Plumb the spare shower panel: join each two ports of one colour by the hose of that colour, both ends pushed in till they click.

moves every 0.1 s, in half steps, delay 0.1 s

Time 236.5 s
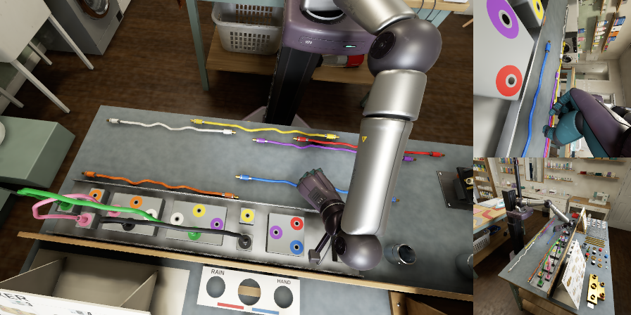C566 R556649296543572555421500562011t515528625i515565625m507543575r490540566l479539560e571566328

R407496511502426500500
R409498514502426500500
R409498514502426500500
R408498516502426500500
R408496516500426500500
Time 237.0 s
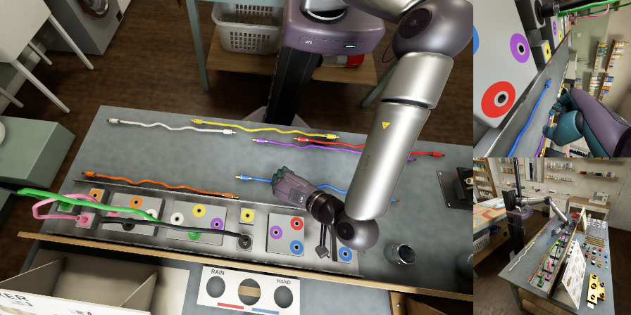C566 R535649299509570571401500512011t515528625i515565625m507543575r490540566l479539560e578559329

R408496516500426500500
R408496518502426500500
R405498519502426500500
R405498519502426502500
R403498521500426502500
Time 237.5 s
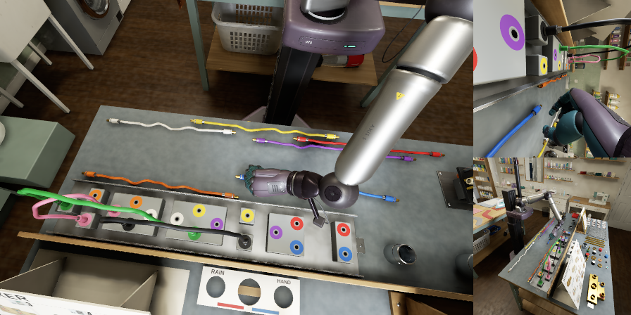C566 R513648302471569566409500459011t515528625i515565625m507543575r490540566l479539560e585547333

R400498522500426502500
R396500523500428500500
R396500525502430500500
R401502529502438500500
R409500528500446498500
